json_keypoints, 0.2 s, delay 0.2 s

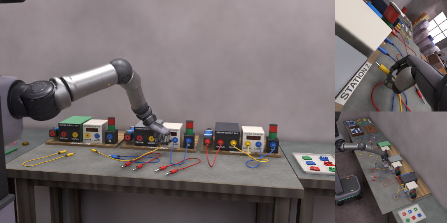R 526 -461 38, 11 -1 -99, -15 -99 0, 0, tips 14 31 89, 16 44 91, 5 38 53, -8 36 47. Base. Camera -897 -689 469, 97 14 -19, 15 -99 1
{"arm": {"points": [512.3, -459.4, 157.1, 527.1, -451.2, 37.9, 524.1, -471.0, 37.8], "thumb": [13.9, 30.9, 89.4], "index": [15.9, 43.9, 90.9], "middle": [5.3, 38.0, 52.9], "ring": [-8.4, 35.7, 47.2]}, "base": [0.0, 0.0, 0.000]}

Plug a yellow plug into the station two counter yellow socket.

{"arm": {"points": [534.3, -459.6, 161.5, 543.6, -450.3, 41.8, 541.0, -470.4, 41.7], "thumb": [15.5, 41.0, 84.3], "index": [18.2, 33.8, 84.4], "middle": [5.3, 37.2, 53.0], "ring": [-8.4, 35.7, 47.1]}, "base": [0.1, 0.0, 0.000]}
